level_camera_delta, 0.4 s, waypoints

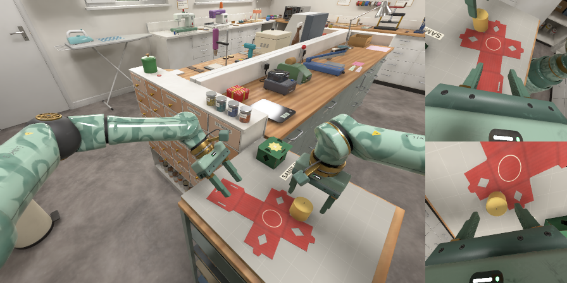R 257 441 309, 0 100 0, -70 0 71, 78. L 55 441 353, 62 67 -41, -56 0 -83, 56. Base. Camera 538, 0 62 78, 100 0 0

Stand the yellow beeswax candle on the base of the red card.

R497550500500500500500 L500500500 B500500500
